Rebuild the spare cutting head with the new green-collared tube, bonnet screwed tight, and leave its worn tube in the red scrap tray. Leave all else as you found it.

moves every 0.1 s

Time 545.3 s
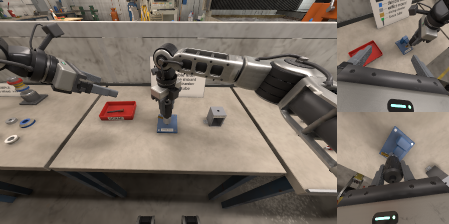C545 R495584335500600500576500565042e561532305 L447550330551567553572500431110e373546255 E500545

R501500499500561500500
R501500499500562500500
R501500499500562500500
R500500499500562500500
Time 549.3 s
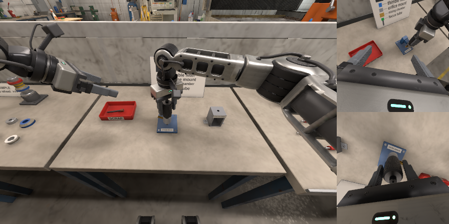C545 R495584335500600500416499446053e561531305 L447550330551567554572500431110e372546255 E500545

R500500500500523500460
R500500499500548499460
R500500500500560500490
R500500500500562500490
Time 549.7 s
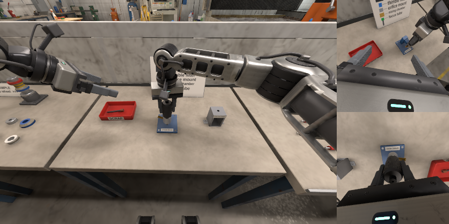C545 R495584335500600500400500496042e561531305 L447550330551567554572500431110e372546255 E500545

R500500500500562500490
R500500500500561500500
R501500500500561500500
R501500500500562500500
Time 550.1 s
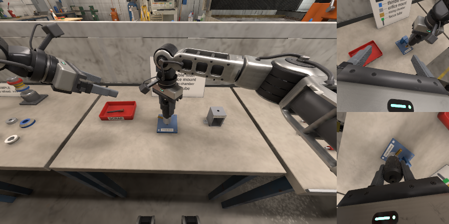C545 R495584335500600500426500568042e561532305 L447550330551567554572500431110e373546255 E500545

R501500500500562500500
R501500500500562500500
R501500500500562500500
R501500500500562500500
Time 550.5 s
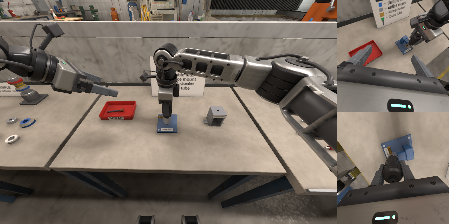C545 R495584335500600500519500598042e561532305 L447550330551567554572500431110e373546255 E500545

R501500499500562500500
R501500499500562500500
R501500499500561500500
R500500499500561500500
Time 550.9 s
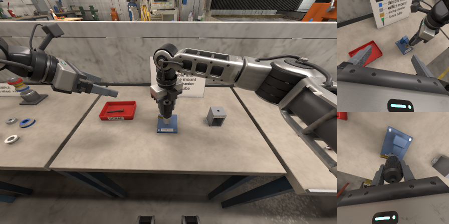C545 R495584335500600500589500547042e561532305 L447550330551567553572500431110e373546255 E500545

R500500499500562500500
R500500499500562500500
R500500499500562500500
R500500499500561500500
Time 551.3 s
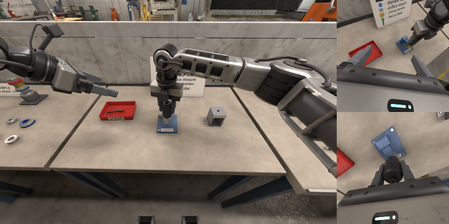C545 R495584335500600500595500470042e561533305 L447550330551567553572500431110e372546255 E500545

R500500499500561500500
R500500499500558500500
R500500499500537500500
R500500500500514500500
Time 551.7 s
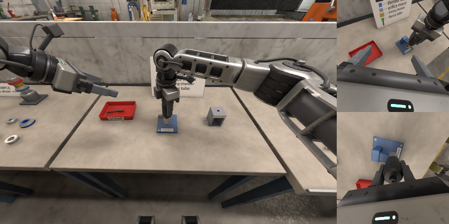C545 R495584335500600500539500408042e561534305 L447550330551567553572500431110e372546255 E500545

hold
hold
R500500499500477500510
R500500499500454500500
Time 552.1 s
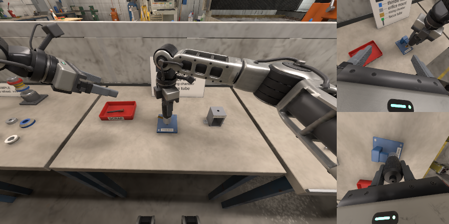C545 R495584335500600500547500412047e561534305 L447550330551567554572500431110e372546255 E500545

R500500500500444500500
R500499501500444500500
R500499500500444500500
R500500500500443500500
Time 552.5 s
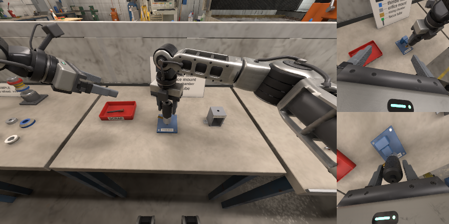C545 R495584335500600500594500465052e561533305 L447550330551567554572500431110e372546255 E500545

R500500500500443501500
R500500501500444501500
R501500500500444500500
R500500500500444500500
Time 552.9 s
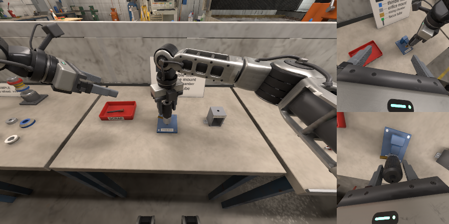C545 R495584335500600500589500545052e561532305 L447550330551567554572500431110e372546255 E500545

R500500500500444500500
R500500500500443500500
R500500500500443500500
R500500500500444500500
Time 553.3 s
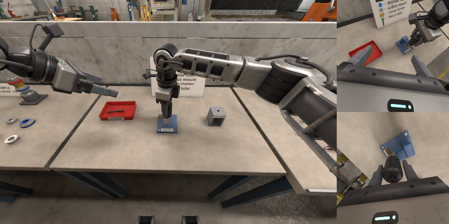C545 R495584335500600500517500598052e561532305 L447550330551567554572500431110e372546255 E500545

R500500500500444500500
R500500500500444500500
R500500500500443500500
R500500500500443500500
